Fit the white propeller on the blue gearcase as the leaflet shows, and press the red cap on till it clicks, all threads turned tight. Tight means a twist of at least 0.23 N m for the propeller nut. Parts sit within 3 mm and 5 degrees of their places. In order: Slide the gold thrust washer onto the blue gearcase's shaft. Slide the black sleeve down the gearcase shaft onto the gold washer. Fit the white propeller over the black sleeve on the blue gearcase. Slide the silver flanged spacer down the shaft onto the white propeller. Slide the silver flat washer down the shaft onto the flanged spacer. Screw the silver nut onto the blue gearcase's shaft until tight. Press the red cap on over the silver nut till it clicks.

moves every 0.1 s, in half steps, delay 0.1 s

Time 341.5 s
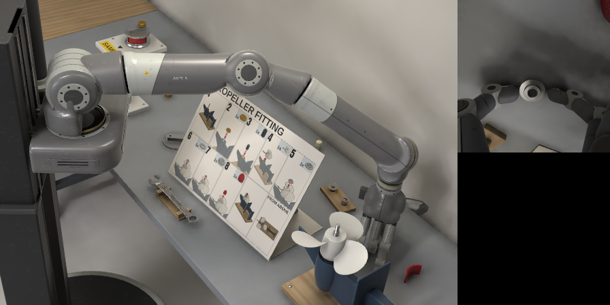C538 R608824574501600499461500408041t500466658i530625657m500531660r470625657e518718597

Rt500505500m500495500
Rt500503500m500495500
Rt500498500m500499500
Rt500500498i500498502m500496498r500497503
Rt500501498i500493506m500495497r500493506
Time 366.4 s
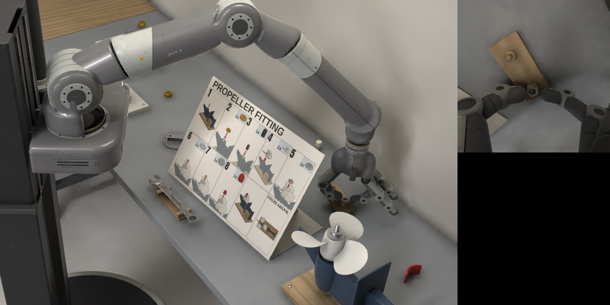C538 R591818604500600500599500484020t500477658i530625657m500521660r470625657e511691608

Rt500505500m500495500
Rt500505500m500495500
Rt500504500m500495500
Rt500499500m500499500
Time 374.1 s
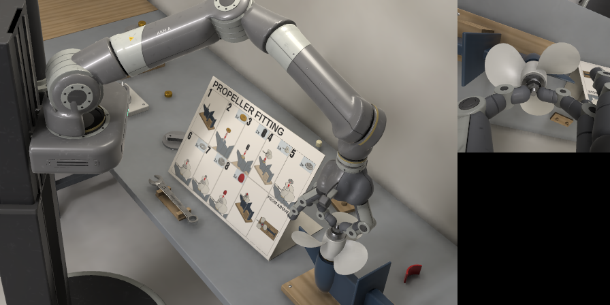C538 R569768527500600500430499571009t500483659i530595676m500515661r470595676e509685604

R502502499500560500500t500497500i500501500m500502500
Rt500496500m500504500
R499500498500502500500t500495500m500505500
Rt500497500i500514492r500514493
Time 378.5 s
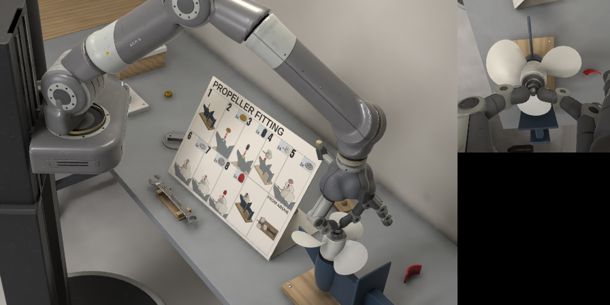C538 R569768527500600500593500537009t500482658i530610668m500515661r470608670e490657569

R499502498500600500500i500492505r500493504
R499502498498600501500t500516490i500492504r500494503
R499502498498600501500
R499502498500598500500i500496502r500497501
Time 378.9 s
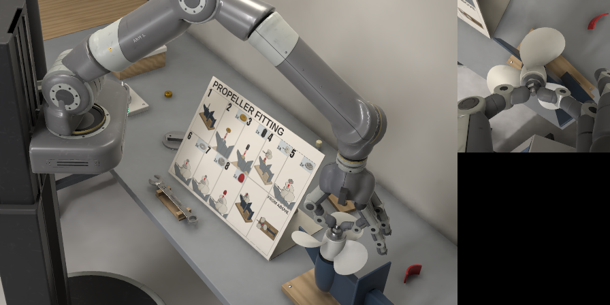C538 R569768527500600500592500461009t500482658i530600674m500515661r470600674e493659575

R498502499500598500500i500496501r500497501
R498502499498600501500i500497501r500497501
R498502499498600501500e517516537
R498502499500600500500
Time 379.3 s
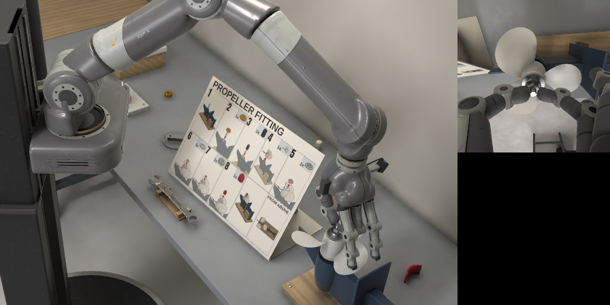C538 R569768527500600500538500408009t500482658i530595676m500515661r470596676e496661581

R498502499500600500500
R498502499498598501500
R498502501498598501500
R498502501500600500500
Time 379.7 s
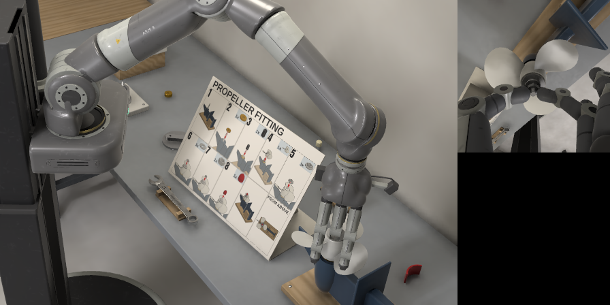C538 R569768527500600500463500407009t500482658i530595676m500515661r470595676e499665588

R498502501500600500500
R498502501499600502500e521534536
R498502501499600502500
R498502501500598500500
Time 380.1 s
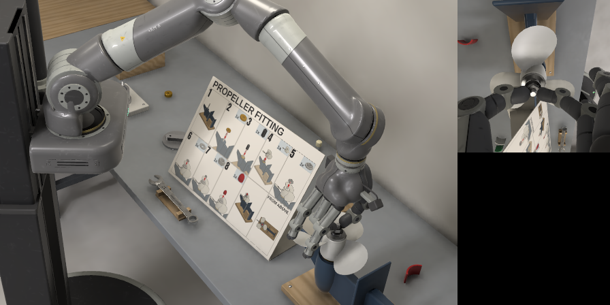C538 R569768527500600500408500460009t500482658i530595676m500515661r470595676e503671595

R498502501500598500500
R498502501501600502500
R498502501501600502500
R498502501498600501500t500513492m500478485
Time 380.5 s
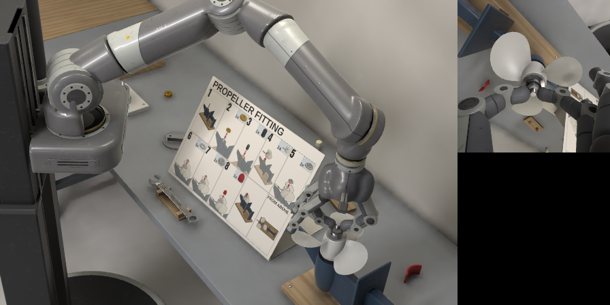C538 R569768527500600500407500536009t500482658i530595676m500515661r470595676e507679601

R500502500498600501500t500505497m500491495e517550524
R500502500500594500500t500499500m500501500
R500502500500560500500t500498500m500502500
Rt500496500m500504500
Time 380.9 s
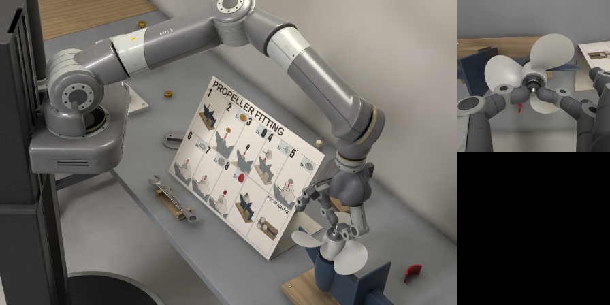C538 R569768527500600500457500590009t500482658i530595676m500515661r470595676e510688606

R500500500500502500500t500495500i500504498m500505500r500504498
Rt500497500i500515492r500515492
R500500500500496500500i500517491r500520488
R500500500500480500500i500516490m500500499r500519488
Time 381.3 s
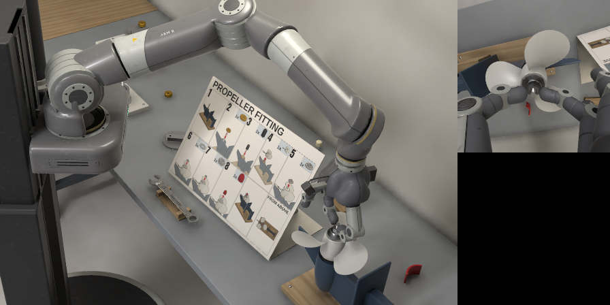C538 R569768527500600499466501594018t500478658i530599674m500519661r470600674e511690607

R498500501500458500500i500514490r500515489
R498498501500430500500i500512491r500510493
R500500500501406502500r500506495
R502500499502398499500t500501500i500505496
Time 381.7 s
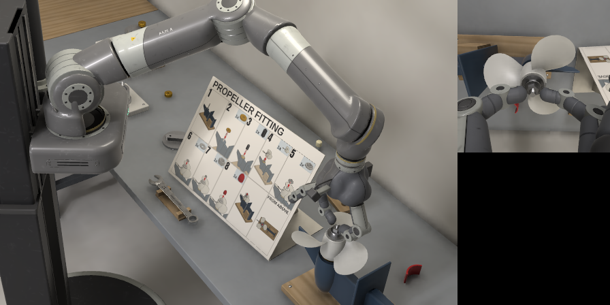C538 R569768527500600499437501578018t500478658i530619661m500519660r470621660e509685605

R502500499502396499500
R498498501500394500500r500501499
R501498502500394500500i500501499e483466478
R500498500500396500500
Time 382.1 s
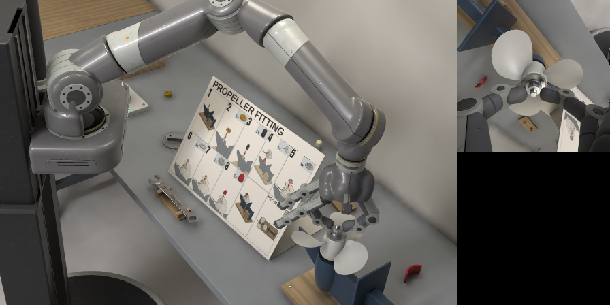C538 R569768527500600500400500508017t500478658i530624658m500519660r470624657e505676599

R500500500500396500500
R500500500502394499500
R500500500502394499500
R500500500500394500500
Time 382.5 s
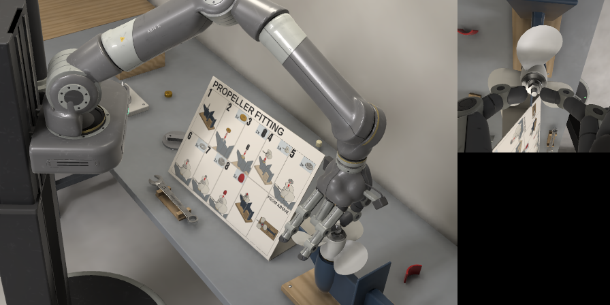C538 R569768527500600500426500433017t500478658i530624657m500519660r470624657e502669592

R500500500500396500500
R500498500502396499500
R500498500502396499500
R500500500500394500500
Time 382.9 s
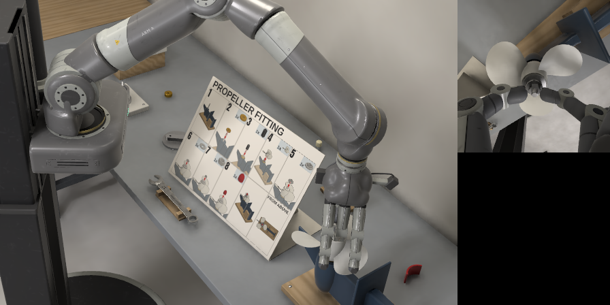C538 R569768527500600500499500400017t500478658i530624657m500519660r470624657e498663585

R498500501500394500500e486486475
R498500501502396499500
R500500500502396499500
R502498499500394500500
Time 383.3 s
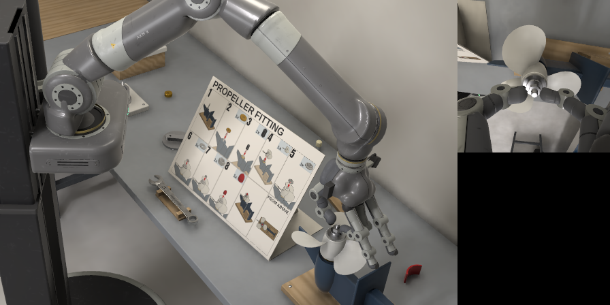C538 R569768527499600500573501431017t500478658i530624657m500519660r470624657e494660578

R500500500500394500500
R500500500502396499500
R500500500502396499500
R500500500500396500500
